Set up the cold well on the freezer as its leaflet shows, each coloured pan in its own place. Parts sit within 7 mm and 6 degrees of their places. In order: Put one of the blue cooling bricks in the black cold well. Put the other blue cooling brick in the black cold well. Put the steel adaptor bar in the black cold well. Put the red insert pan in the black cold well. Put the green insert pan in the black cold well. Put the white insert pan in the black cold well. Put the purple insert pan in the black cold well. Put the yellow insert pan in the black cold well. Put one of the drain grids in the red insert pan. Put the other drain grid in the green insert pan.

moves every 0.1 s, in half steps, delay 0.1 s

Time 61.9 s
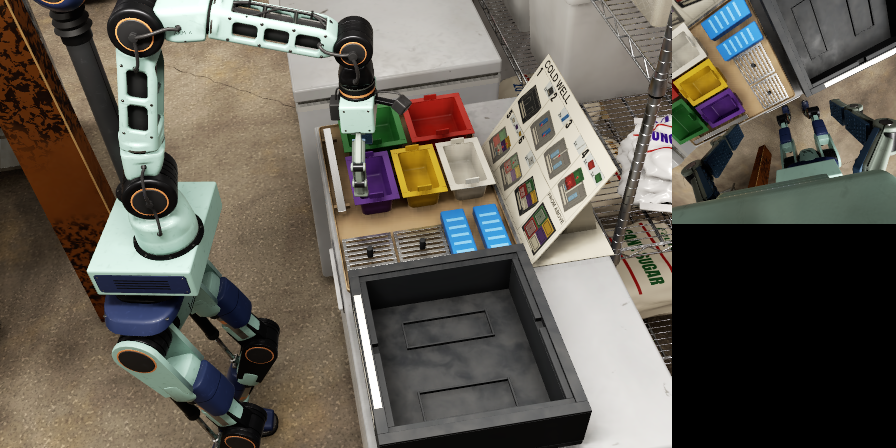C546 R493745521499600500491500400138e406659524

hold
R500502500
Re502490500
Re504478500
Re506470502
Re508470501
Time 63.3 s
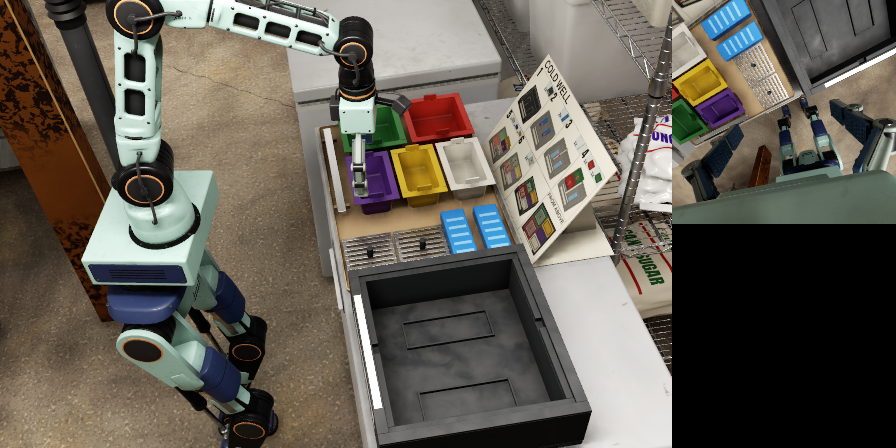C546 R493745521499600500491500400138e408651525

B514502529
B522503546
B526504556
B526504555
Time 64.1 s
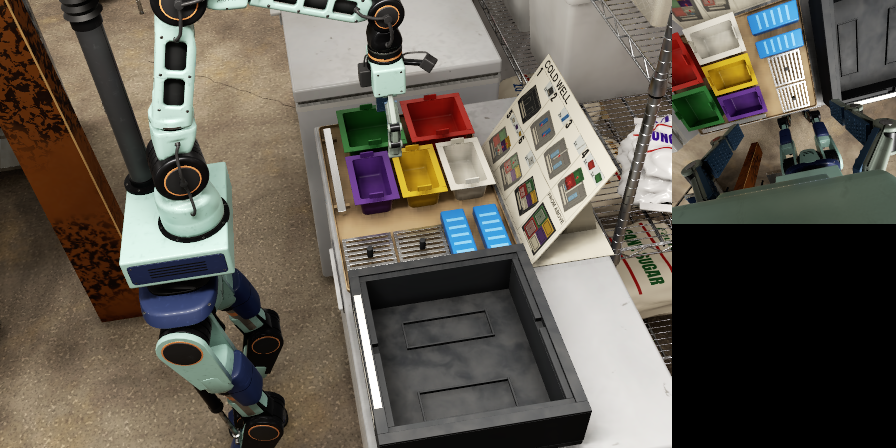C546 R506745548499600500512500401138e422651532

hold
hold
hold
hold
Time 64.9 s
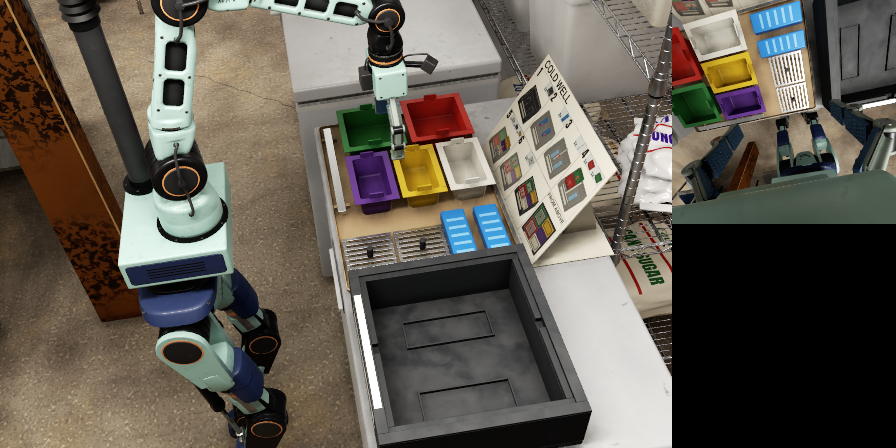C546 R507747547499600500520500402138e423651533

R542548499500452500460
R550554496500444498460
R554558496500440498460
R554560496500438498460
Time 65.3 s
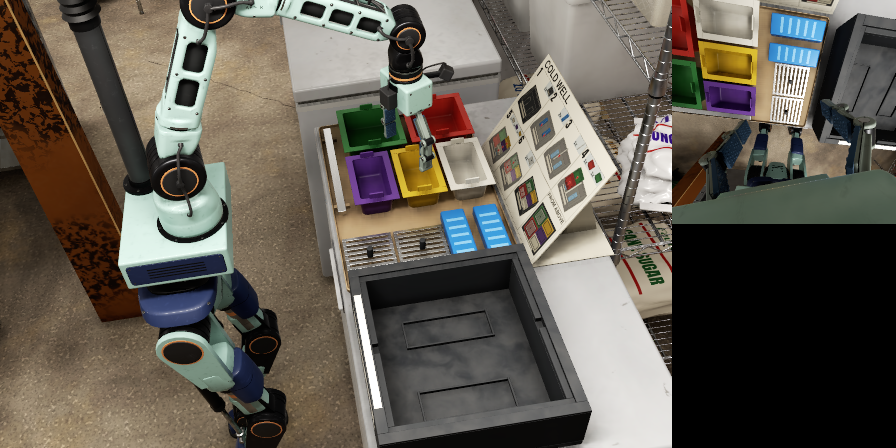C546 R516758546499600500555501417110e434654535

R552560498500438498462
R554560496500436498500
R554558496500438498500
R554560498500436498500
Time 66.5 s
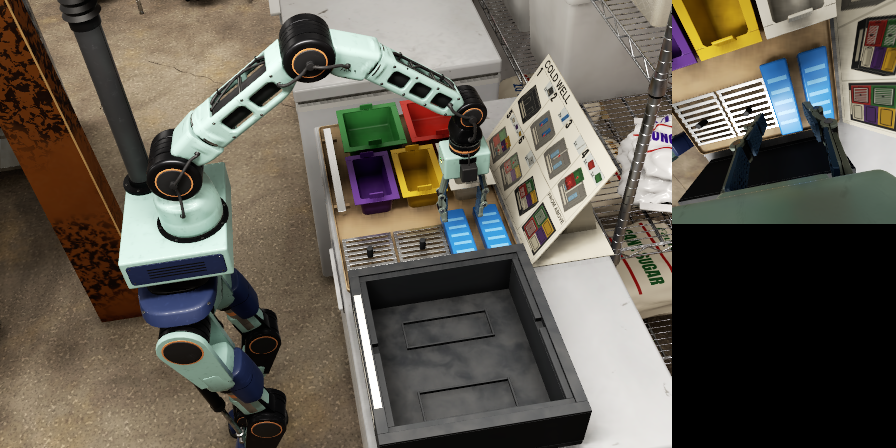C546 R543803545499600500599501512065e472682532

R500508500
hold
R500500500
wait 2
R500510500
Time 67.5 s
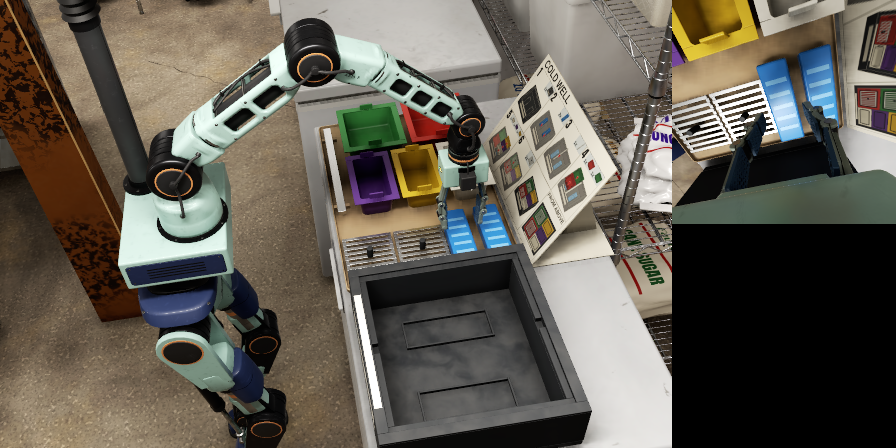C546 R543808545500600500599500512065e475686532

R500552502
R500534500
R500518500
R500506500
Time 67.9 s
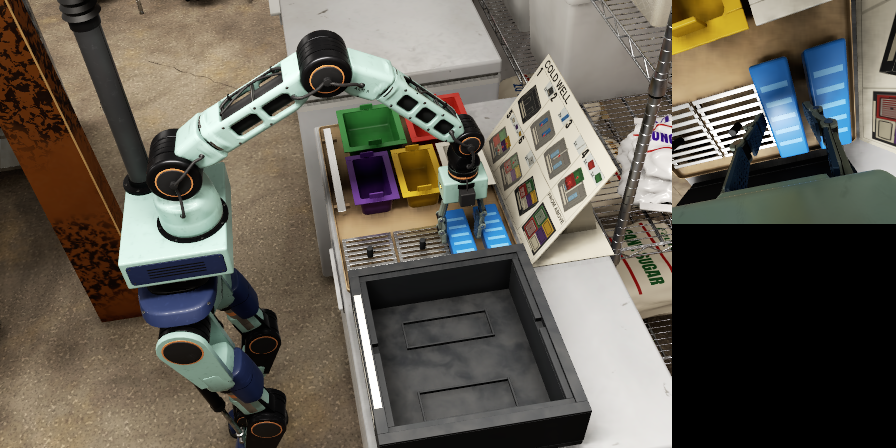C546 R543821546500600500599500512065e479692533

R498504500500500498460
R500502500500500500460
R500500500500500500460
R502500500500500500460
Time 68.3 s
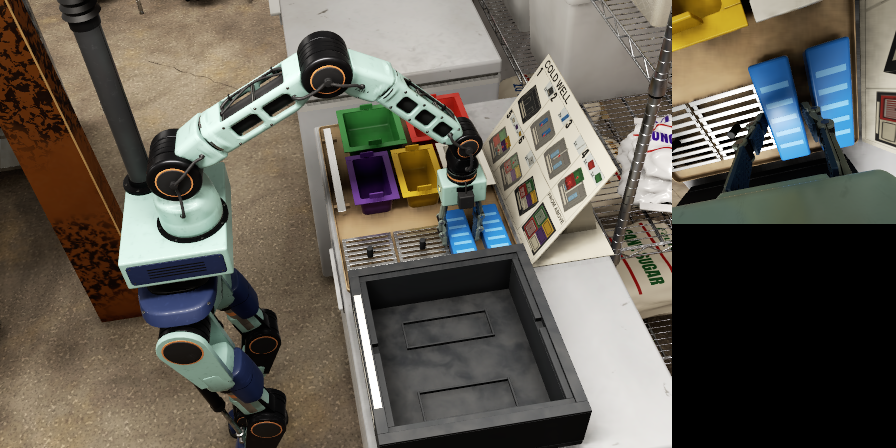C546 R543822545500600500599500512059e479692533

R500500500500500500490
R500500500500500500490
R500498500500500500490
R500488500
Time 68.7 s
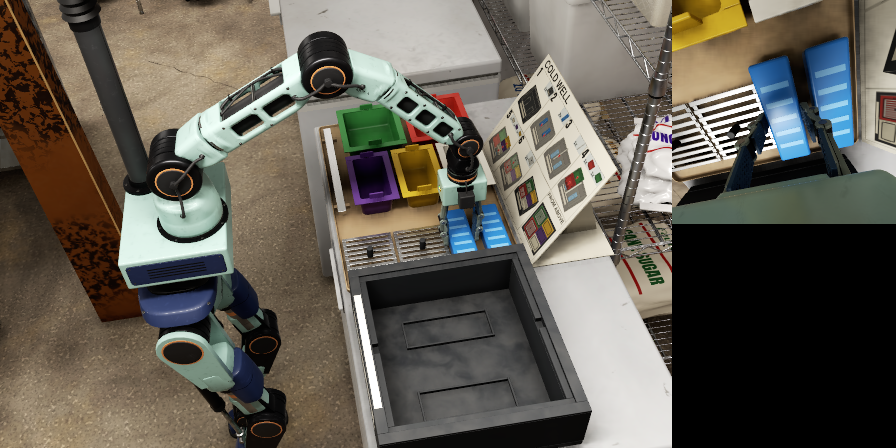C546 R543822546500600500599500511055e479692533

R500472500
R500444500
R500420498
R500398494500502500500
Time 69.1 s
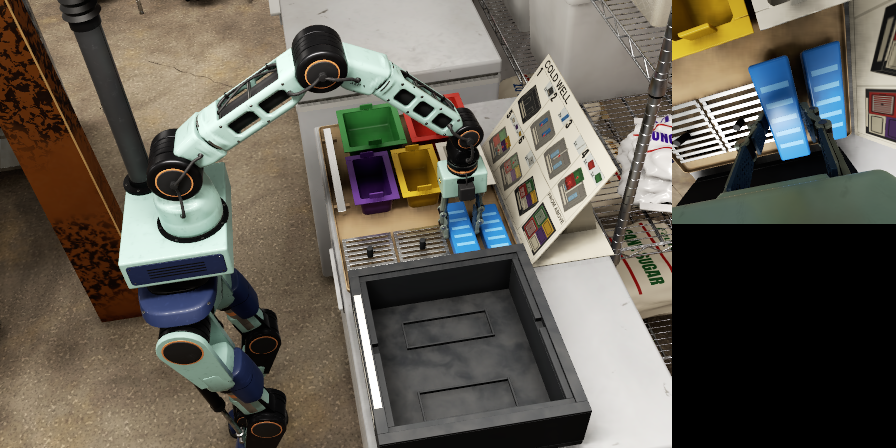C546 R543814546500600500599500512055e477689533

R497386482500508500500
R495394456500518500500
R493412430500530502500
R489444405502542502500e474472474
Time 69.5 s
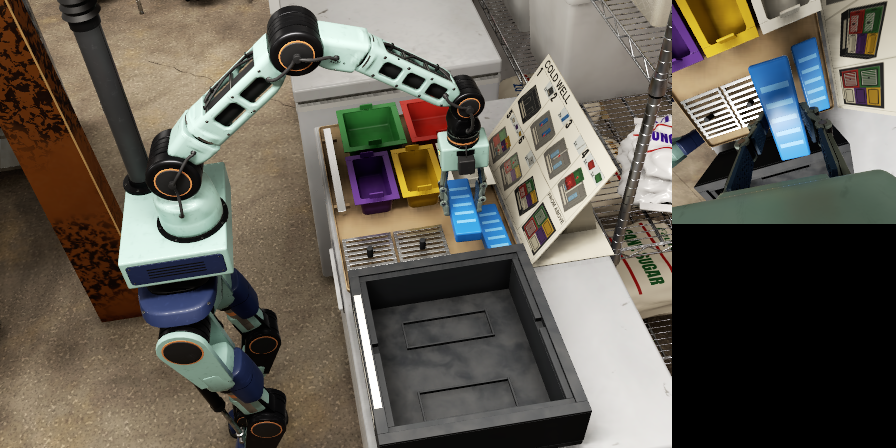C546 R543791539501600500600499502055e467677530

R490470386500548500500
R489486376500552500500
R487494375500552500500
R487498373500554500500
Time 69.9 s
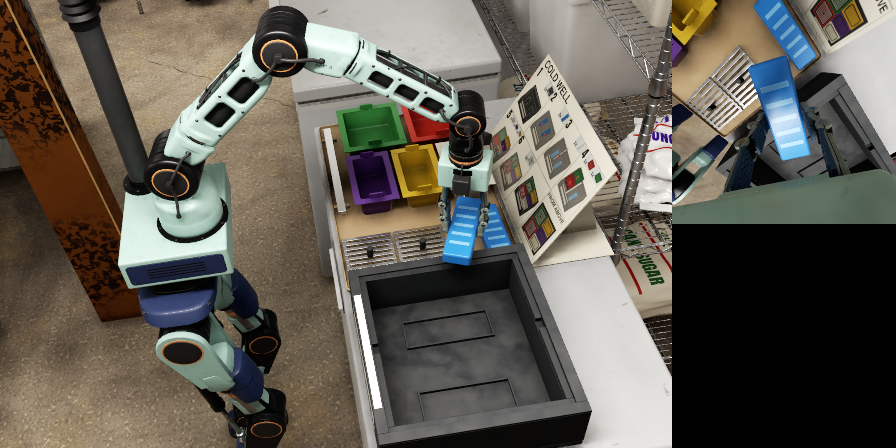C546 R540785514500600501594500466055e463672523

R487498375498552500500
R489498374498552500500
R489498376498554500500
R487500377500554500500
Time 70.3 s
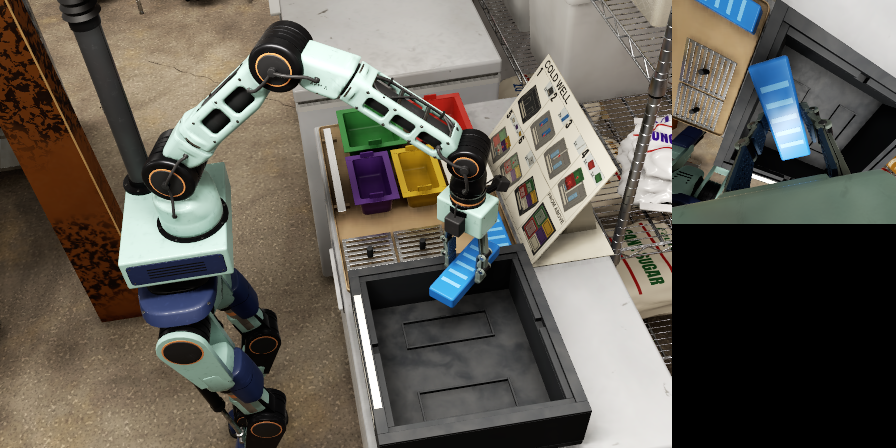C546 R538785490500600500576500435055e463674514

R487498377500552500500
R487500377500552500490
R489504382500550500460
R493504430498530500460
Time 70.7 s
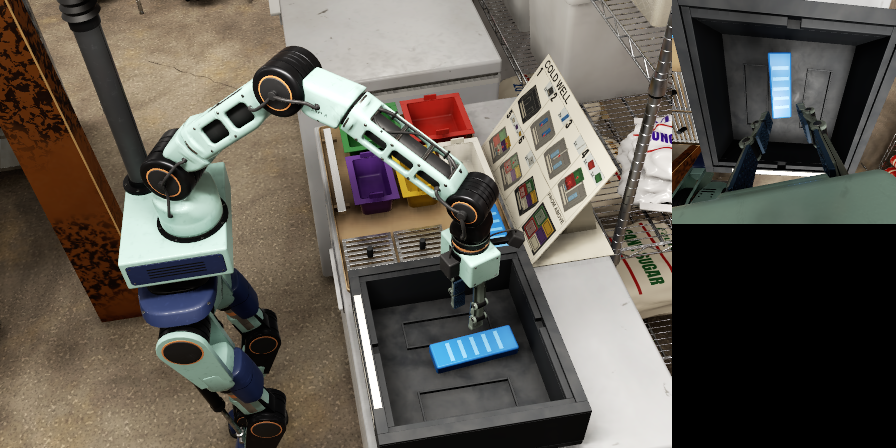C546 R535785460500600500540500408043e466679504

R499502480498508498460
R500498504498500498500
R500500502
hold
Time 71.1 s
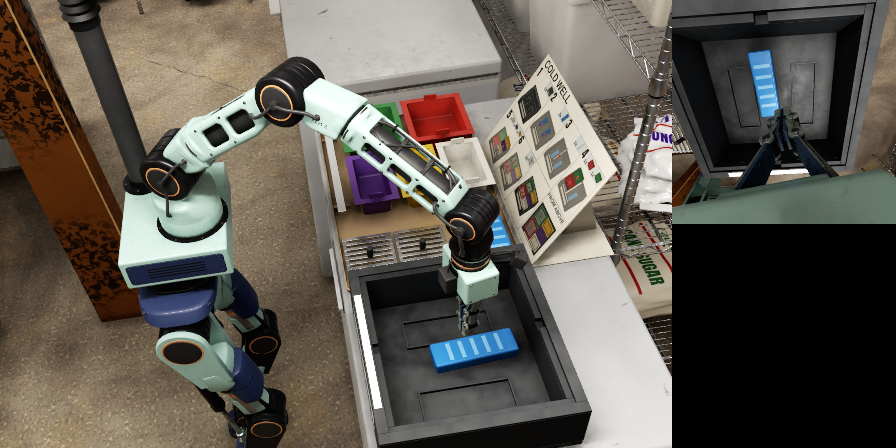C546 R535785455500600500532500405000e466682500

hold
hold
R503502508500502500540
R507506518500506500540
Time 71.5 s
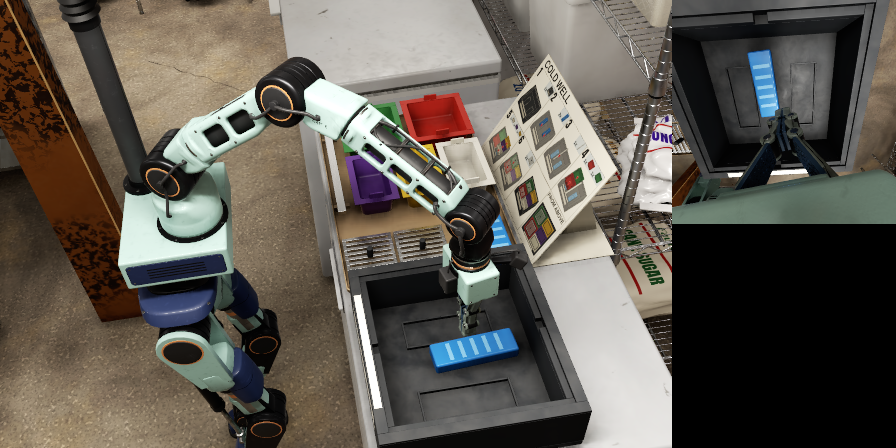C546 R535785455500600500532500405000e467682500

R515514535500512500540
R522526549500516500540
R522546549500516500540
R517558541500512502531
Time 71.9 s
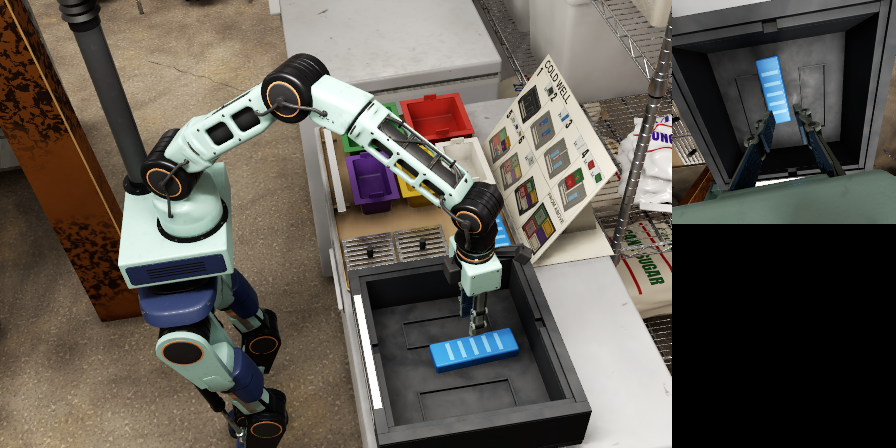C546 R539790463500600500523500403041e469682503

R510552523500506500500
R505540510
R500524502
R500514500
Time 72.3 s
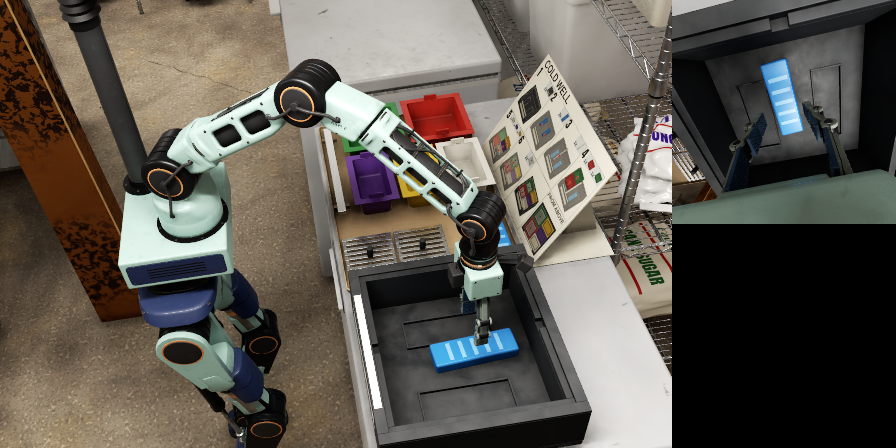C546 R540800467500600500519500402065e473687506

hold
R500502500500502500500
hold
hold
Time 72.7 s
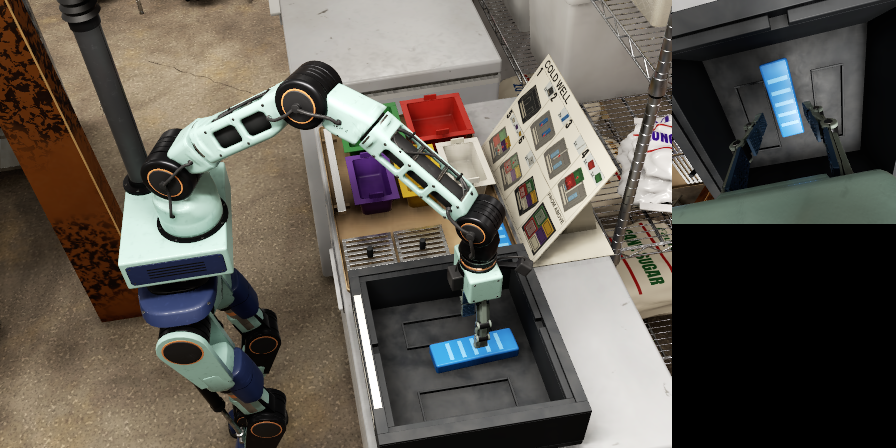C546 R540801467500600500518500402065e473688505

hold
R502510498
R502524498
R502546498
R504562498502500502500
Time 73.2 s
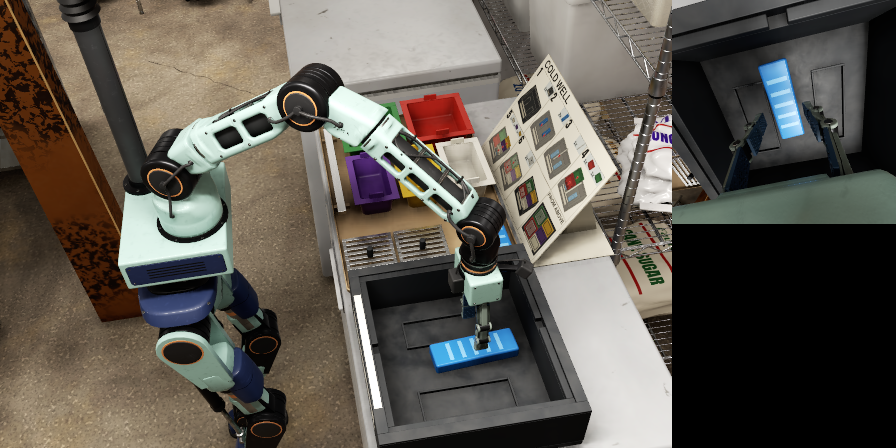C546 R540804467500600500518500402065e474689505

R504564498
R502554498
R500534500
R498518500
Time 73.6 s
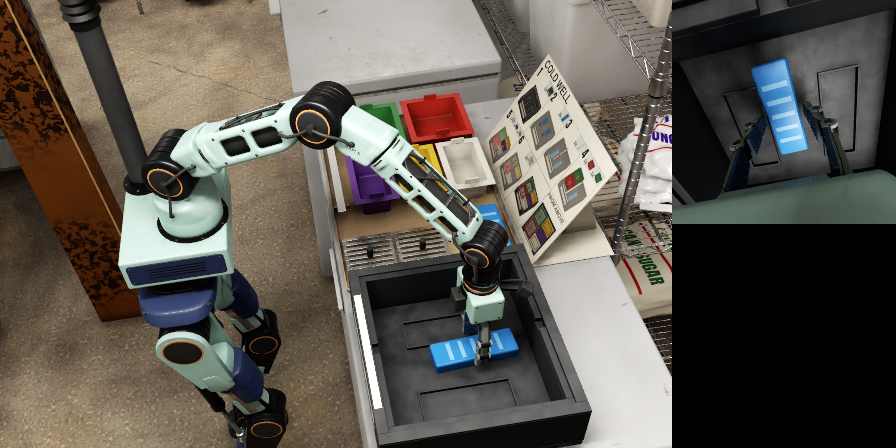C546 R541816466498600501518501402065e478697502

R500508500
R500504500500500498460
R500502500500500498460
R500500500500500500460
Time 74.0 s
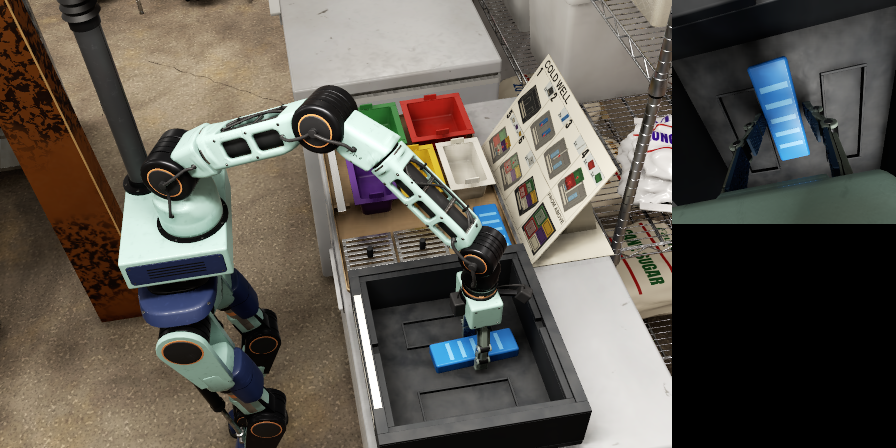C546 R541819467499600501518501402065e479698502

R500498500500500500460
R500500500500500500490
R500500500500500500490
R500498500500500500490
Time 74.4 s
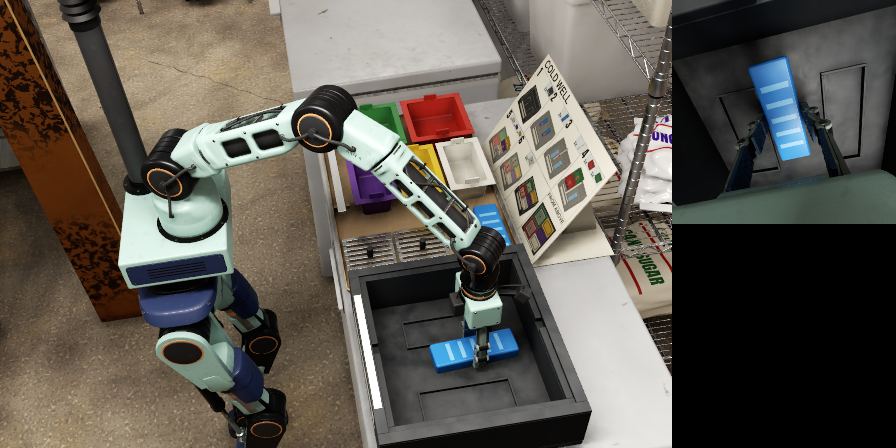C546 R541819467499600501518501402055e479698502

R500490500
R500478500
R498458502
R494444506
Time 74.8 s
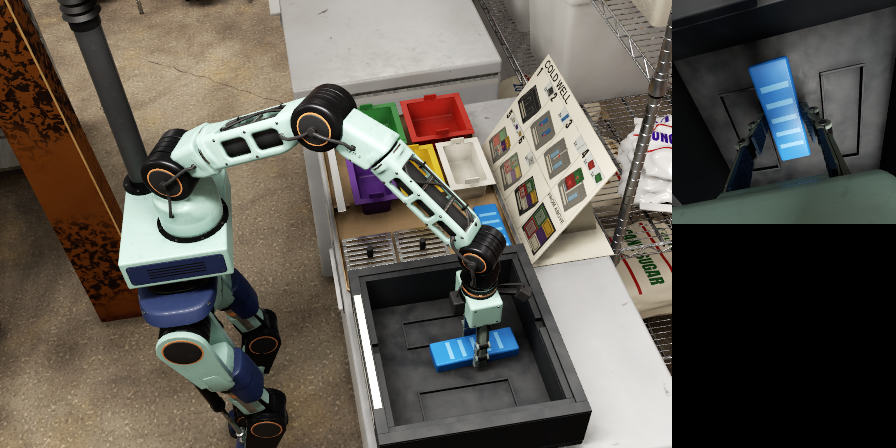C546 R541817467499600501518501402055e478697502

R486448521500502500500
R475464536500504500500
R467480547500506500500
R464492551500506500500
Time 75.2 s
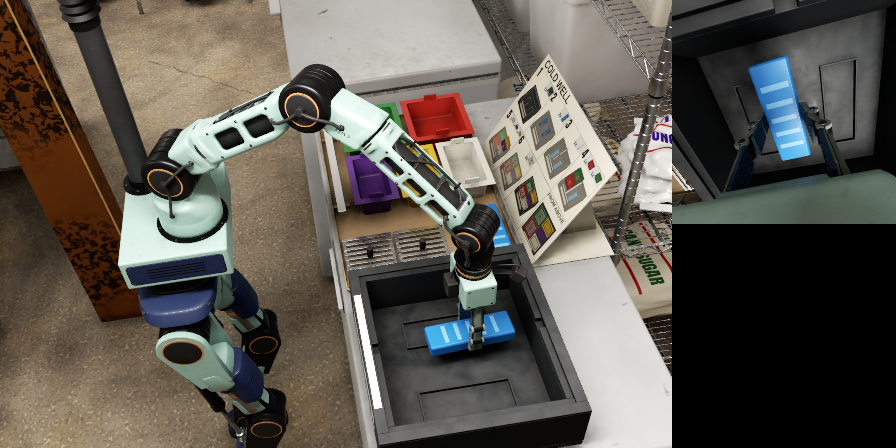C546 R538807471500600501516501401055e474688506

R465498545500504500500
R473498536500504500500
R484498523
R491498513
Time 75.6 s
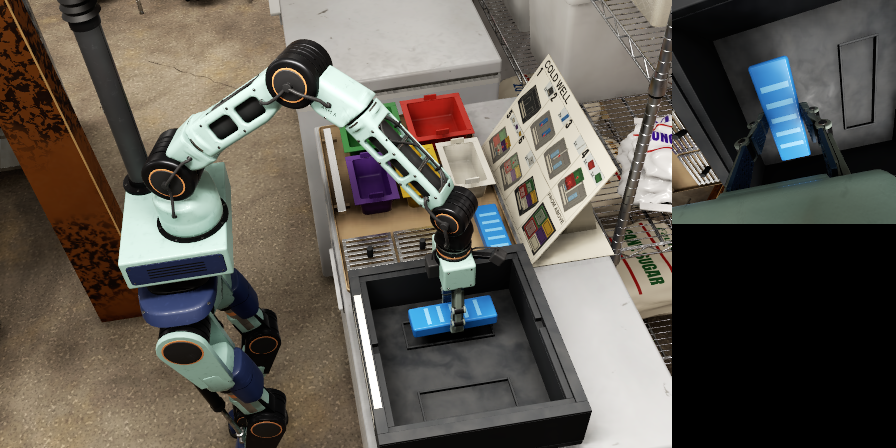C546 R531807480501600500513500401055e469681512

R496498504
R498500502
R498500502
hold
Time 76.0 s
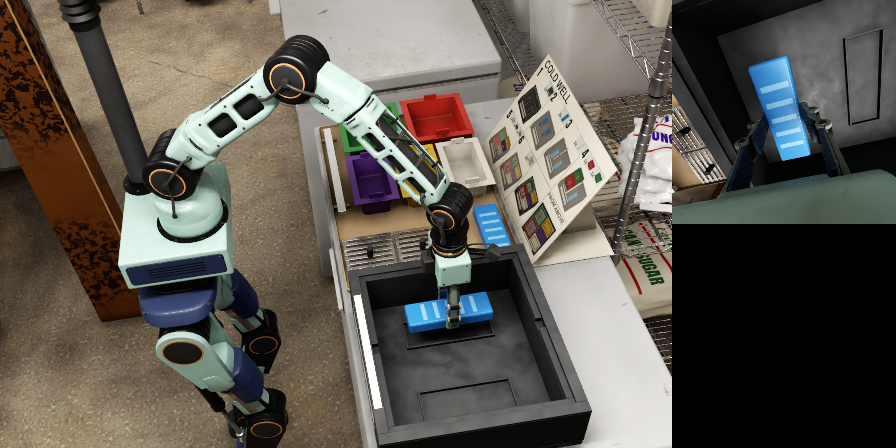C546 R530807482500600500512500401055e469680513

hold
hold
R500506500
R500518502500502502500
R500534502
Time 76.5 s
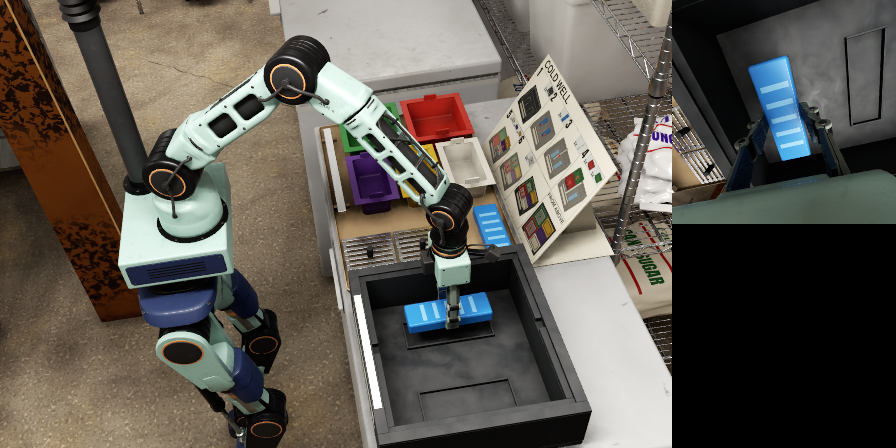C546 R529808482500600500512500401055e469680513

R500544502
R500542500
R500532500
R500520500
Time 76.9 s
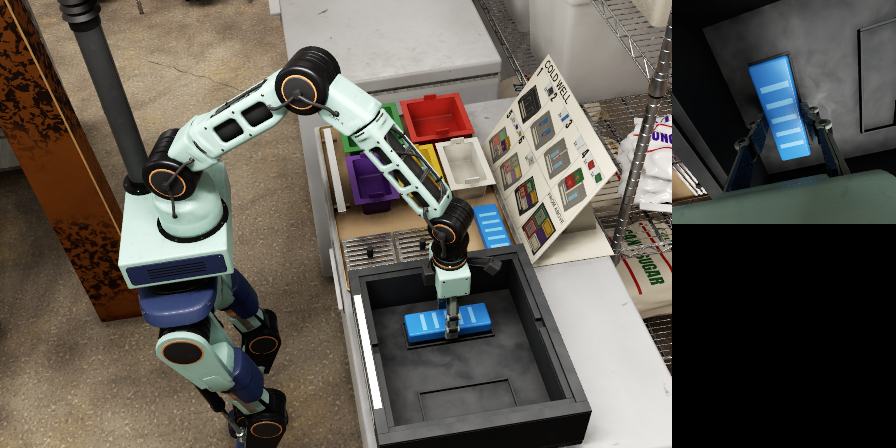C546 R529817482499600500511500401055e473685512

R500510500
hold
R500500500
hold
hold
R500498500
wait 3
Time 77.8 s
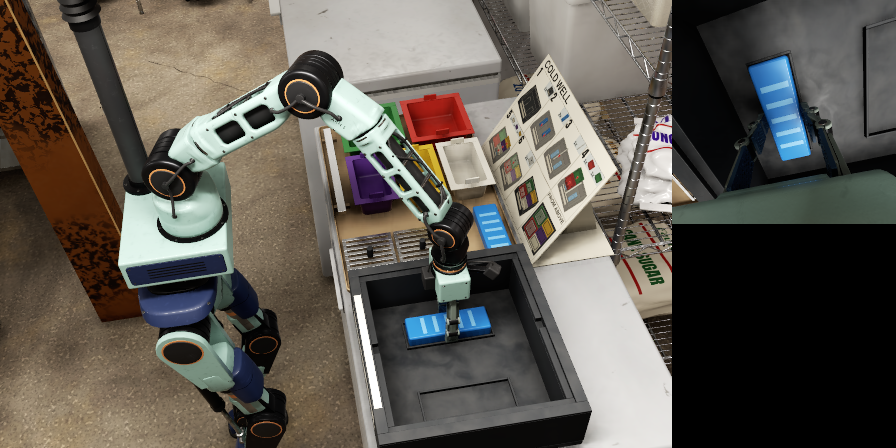C546 R529819483499600500512500401055e474687511

R500500500500500500513
hold
hold
hold
R500496500
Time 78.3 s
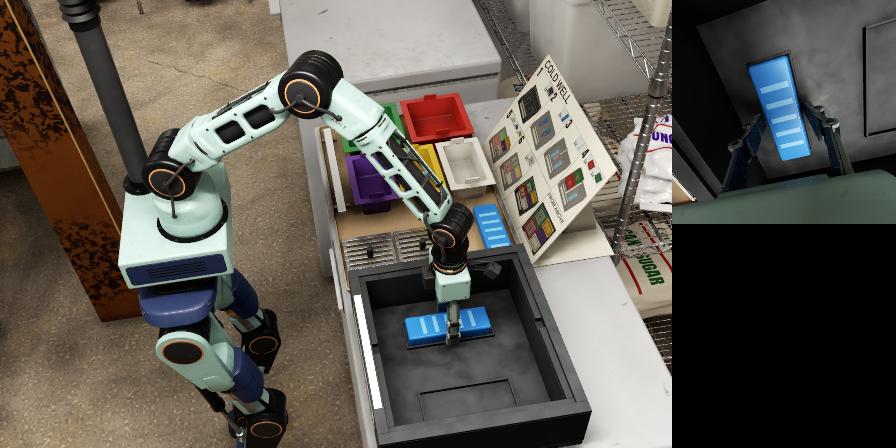C546 R529819483499600500511500401068e474687511

R500488500
R500470500
R498444500
R500420504
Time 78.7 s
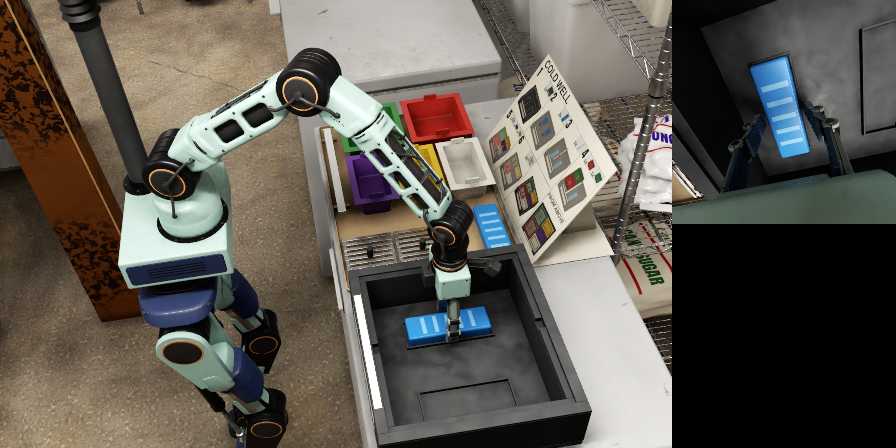C546 R529816482499600500512500401068e473685511

R505400510500496502500
R512400521500486502500
R521418541500470502500
R530446560500458502497
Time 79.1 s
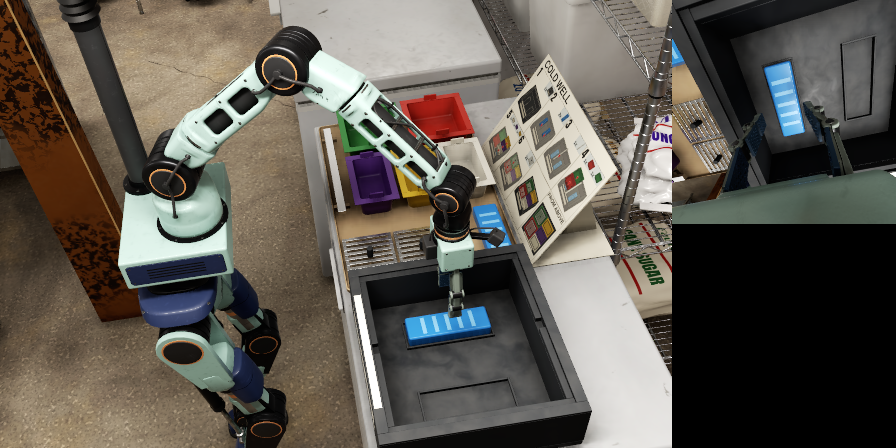C546 R531796485499600500516500401068e465675515

R542472577500448500500
R547490589500440500500
R547498591500438500500
R549500591500436500500
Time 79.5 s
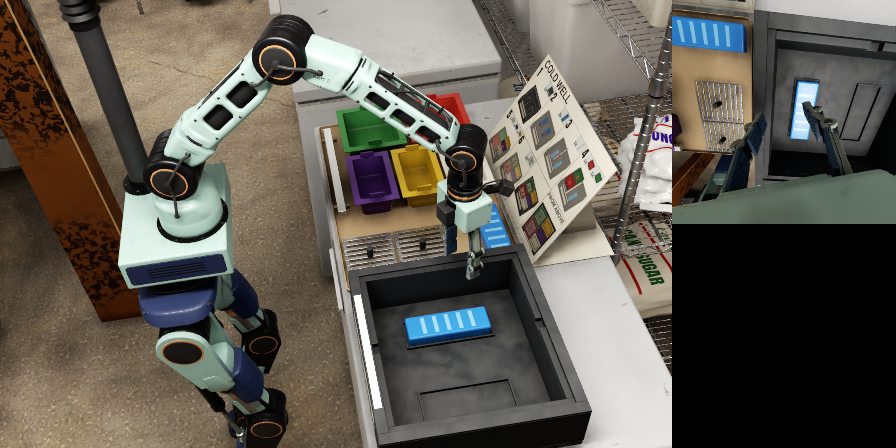C546 R539788500499600500551500414065e465674519

R549500589500438500500
R547502591500438500500
R547502591500438500500
R547502591502438500500
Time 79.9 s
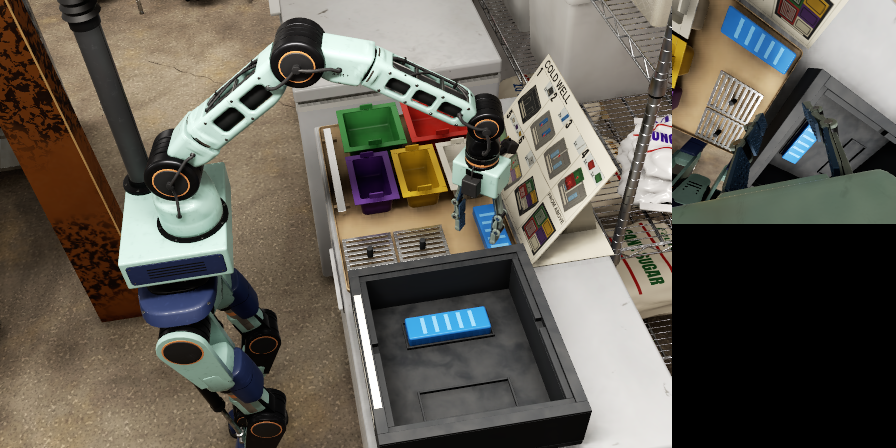C546 R549788520499600499585501448065e470680524

R547508589502438498500
R544520583500442498500
R540540575500450498500
R530556554500464498500
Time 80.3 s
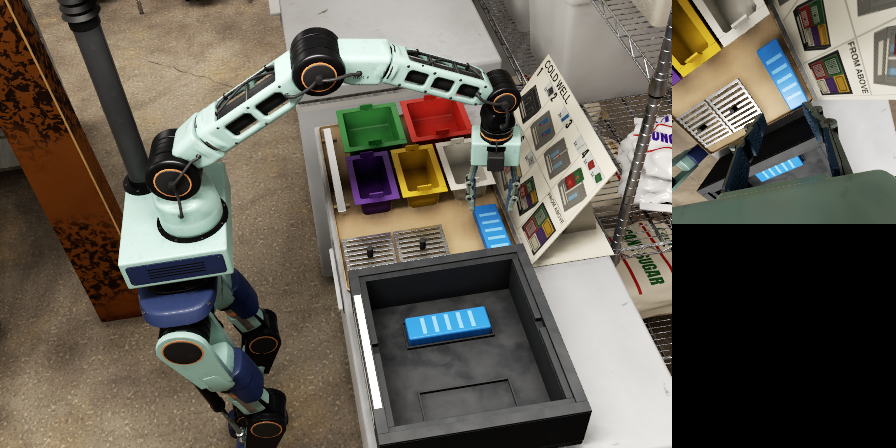C546 R559790540499600499600501492065e477689530

R516560531502478498500
R507548512502490498500
R502532502
R500516500
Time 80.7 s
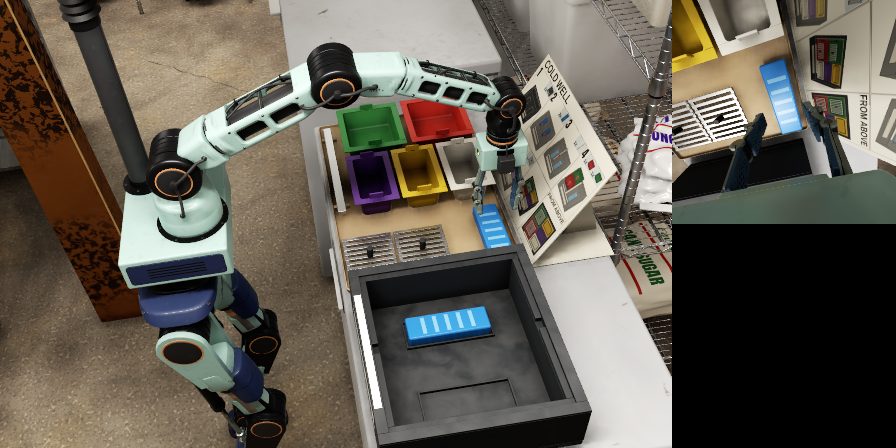C546 R563802548500600500599500512065e482699533

R500506500500502500500
hold
hold
hold
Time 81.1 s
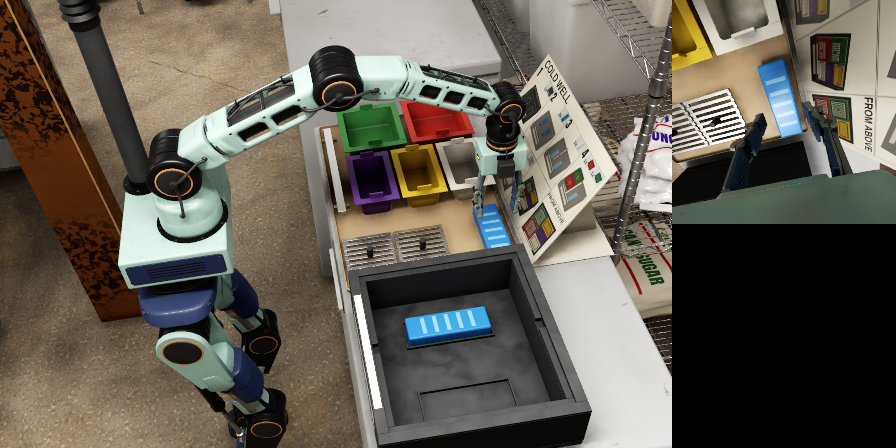C546 R563804548500600500599500511065e483700533

hold
R500512500
R498526500
R498548500500498500500
R498562502
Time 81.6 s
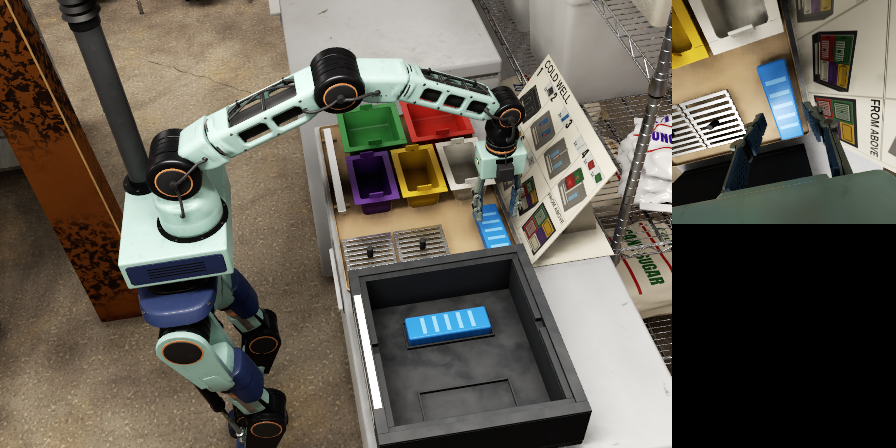C546 R563808548500600500599500511065e483701533

R500564502
R500552500502500500500
R500534500
R500518500
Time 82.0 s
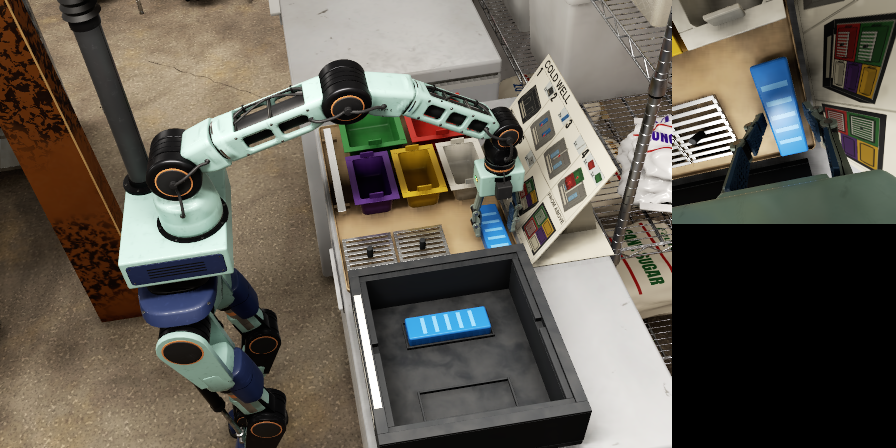C546 R563820548499600500599500512065e486708533

R500508500
R500504500500500500460
R500502500500500500460
R500500500500500500460
